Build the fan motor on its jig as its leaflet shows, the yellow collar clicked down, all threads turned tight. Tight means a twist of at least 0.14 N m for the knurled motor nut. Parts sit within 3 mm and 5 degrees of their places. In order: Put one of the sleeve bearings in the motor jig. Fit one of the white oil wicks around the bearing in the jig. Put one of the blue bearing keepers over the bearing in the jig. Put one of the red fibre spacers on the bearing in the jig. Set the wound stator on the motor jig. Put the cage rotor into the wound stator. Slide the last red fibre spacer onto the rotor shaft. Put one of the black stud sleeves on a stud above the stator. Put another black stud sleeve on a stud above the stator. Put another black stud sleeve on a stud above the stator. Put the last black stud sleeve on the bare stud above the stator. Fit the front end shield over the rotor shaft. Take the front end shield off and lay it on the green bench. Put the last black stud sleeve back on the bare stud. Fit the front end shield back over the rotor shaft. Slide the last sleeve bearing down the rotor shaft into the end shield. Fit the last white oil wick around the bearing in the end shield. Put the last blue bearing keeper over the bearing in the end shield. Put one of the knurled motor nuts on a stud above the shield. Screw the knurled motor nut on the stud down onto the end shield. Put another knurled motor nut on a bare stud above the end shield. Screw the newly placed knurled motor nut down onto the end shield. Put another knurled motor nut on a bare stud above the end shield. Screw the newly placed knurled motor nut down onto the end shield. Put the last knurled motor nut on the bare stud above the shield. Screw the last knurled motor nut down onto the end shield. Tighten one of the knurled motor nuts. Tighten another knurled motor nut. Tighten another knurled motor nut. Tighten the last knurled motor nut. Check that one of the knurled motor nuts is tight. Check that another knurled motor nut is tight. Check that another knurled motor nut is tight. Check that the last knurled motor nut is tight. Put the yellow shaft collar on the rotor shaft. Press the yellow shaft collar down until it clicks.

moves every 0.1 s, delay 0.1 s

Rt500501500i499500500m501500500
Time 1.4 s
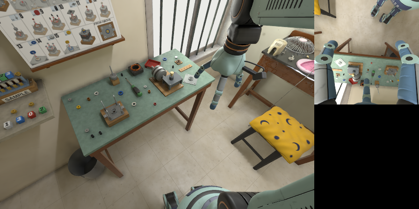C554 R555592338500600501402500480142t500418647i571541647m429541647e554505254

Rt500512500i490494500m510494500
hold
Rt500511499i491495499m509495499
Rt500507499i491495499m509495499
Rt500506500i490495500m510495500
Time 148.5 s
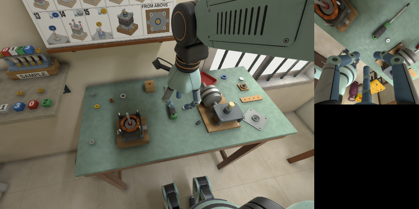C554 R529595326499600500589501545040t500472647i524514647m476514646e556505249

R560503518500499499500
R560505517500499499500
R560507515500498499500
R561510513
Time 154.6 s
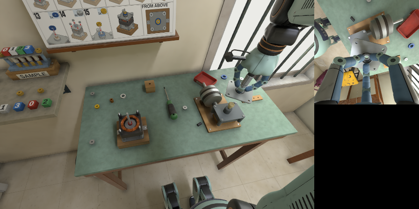C554 R573591339500600500560500580018t500485645i516508645m484508645e554506256

R436488492500487501500
R436491490500487501500
R435494489500487501500
R435496488500488501500
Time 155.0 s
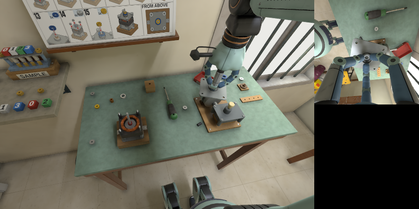C554 R545586335501600500544499590018t500485645i516508645m484508645e555505250

R435498486500488501500
R436501485499489501500
R435503484499489501500
R436504484500489501500
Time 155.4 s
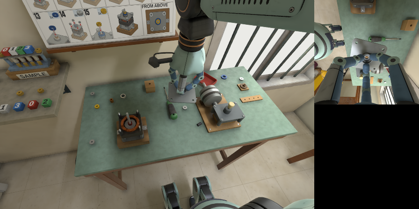C554 R518585329501600500528500596018t500485645i516508645m484508645e556506254

R436506482500490501500
R437508481499490501500
R443509482499491501500
R451510484500493501500
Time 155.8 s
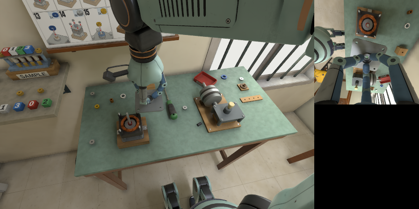C554 R491588321501600500513500599018t500485645i516508645m484508645e549507261

R467512489500495501500
R481513494
R492508498
hold
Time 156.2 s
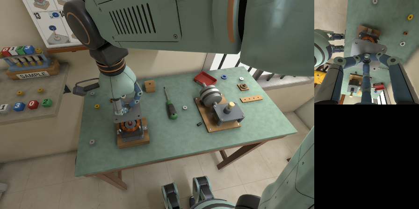C554 R479592317501600500507500600018t500485645i516508645m484508645e545509264

R500501500500500501500
hold
R500500500
R500500500
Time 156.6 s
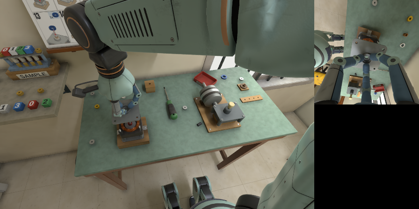C554 R479593317500600500507500600018t500485645i516508645m484508645e545509264

R501503500
R502506500
R501507500
R501506500
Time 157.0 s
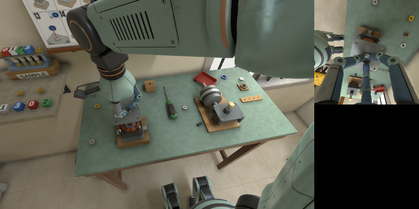C554 R479595317500600500507500600018t500485645i516508645m484508645e545509265

R500505500
R500505500
R500510500
R500515500
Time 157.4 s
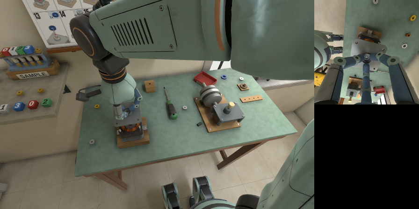C554 R479598317500600500507500600018t500485645i516508645m484508645e544509265

R500518499
R500518500501500501500
R501513500
R500507500500500500500
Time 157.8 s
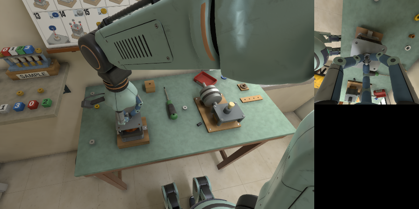C554 R479605317499600501507499600018t500485645i516508645m484508645e543510266

R500505499
R500504500
R500506500
R500508500
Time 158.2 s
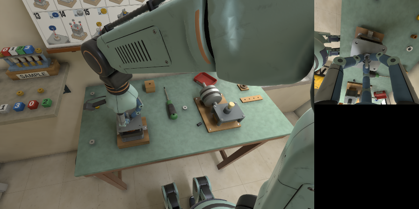C554 R479607317500600501507499600018t500485645i516508645m484508645e542510267

R500508500
R500505500
R500503500
Rt500507497
